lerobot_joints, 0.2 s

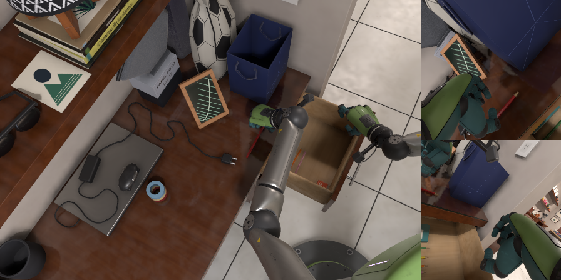R joints 33 59 -79 116 -22 -59 98, 493 -246 303, 42 -2 -91, 91 -4 42, 14, tips 18 26 106, 17 67 107, 6 44 74, -9 40 66, -21 39 59. L joints 46 -2 -60 63 -1 -82 69, 629 -14 289, 1 11 -99, -96 -29 -4, 11, tips 17 -28 106, 18 -63 107, 6 -44 73, -10 -40 65, -21 -39 59. Camera 189 307 1447, 38 -11 -92, -49 -87 -10
{"right_j1.pos": 33.4, "right_j2.pos": 59.2, "right_j3.pos": -78.9, "right_j4.pos": 116.2, "right_j5.pos": -22.4, "right_j6.pos": -59.3, "right_j7.pos": 97.8, "right_grip.pos": 15, "right_thumb_x.pos": 17.6, "right_thumb_y.pos": 26.3, "right_thumb_z.pos": 106.4, "right_index_x.pos": 17.4, "right_index_y.pos": 67.2, "right_index_z.pos": 107.5, "right_middle_x.pos": 6.4, "right_middle_y.pos": 43.5, "right_middle_z.pos": 73.7, "right_ring_x.pos": -9.5, "right_ring_y.pos": 39.7, "right_ring_z.pos": 65.6, "right_little_x.pos": -21.1, "right_little_y.pos": 39.3, "right_little_z.pos": 59.3, "left_j1.pos": 46.0, "left_j2.pos": -1.6, "left_j3.pos": -59.9, "left_j4.pos": 62.8, "left_j5.pos": -0.9, "left_j6.pos": -81.9, "left_j7.pos": 68.7, "left_grip.pos": 11, "left_thumb_x.pos": 17.1, "left_thumb_y.pos": -27.8, "left_thumb_z.pos": 106.0, "left_index_x.pos": 17.7, "left_index_y.pos": -63.5, "left_index_z.pos": 107.4, "left_middle_x.pos": 6.1, "left_middle_y.pos": -43.5, "left_middle_z.pos": 73.1, "left_ring_x.pos": -9.9, "left_ring_y.pos": -40.1, "left_ring_z.pos": 65.2, "left_little_x.pos": -21.4, "left_little_y.pos": -39.0, "left_little_z.pos": 58.7}

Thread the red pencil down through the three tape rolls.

{"right_j1.pos": 33.4, "right_j2.pos": 59.2, "right_j3.pos": -78.9, "right_j4.pos": 116.3, "right_j5.pos": -22.4, "right_j6.pos": -59.2, "right_j7.pos": 97.8, "right_grip.pos": 15, "right_thumb_x.pos": 17.6, "right_thumb_y.pos": 26.2, "right_thumb_z.pos": 106.3, "right_index_x.pos": 17.4, "right_index_y.pos": 67.2, "right_index_z.pos": 107.4, "right_middle_x.pos": 6.4, "right_middle_y.pos": 43.6, "right_middle_z.pos": 73.8, "right_ring_x.pos": -9.5, "right_ring_y.pos": 39.7, "right_ring_z.pos": 65.6, "right_little_x.pos": -20.9, "right_little_y.pos": 39.3, "right_little_z.pos": 59.4, "left_j1.pos": 46.3, "left_j2.pos": -1.7, "left_j3.pos": -63.5, "left_j4.pos": 58.7, "left_j5.pos": 0.7, "left_j6.pos": -77.7, "left_j7.pos": 72.0, "left_grip.pos": 11, "left_thumb_x.pos": 17.0, "left_thumb_y.pos": -28.1, "left_thumb_z.pos": 105.5, "left_index_x.pos": 17.7, "left_index_y.pos": -64.5, "left_index_z.pos": 107.4, "left_middle_x.pos": 5.3, "left_middle_y.pos": -43.6, "left_middle_z.pos": 74.3, "left_ring_x.pos": -10.6, "left_ring_y.pos": -40.1, "left_ring_z.pos": 66.2, "left_little_x.pos": -20.5, "left_little_y.pos": -39.0, "left_little_z.pos": 59.7}
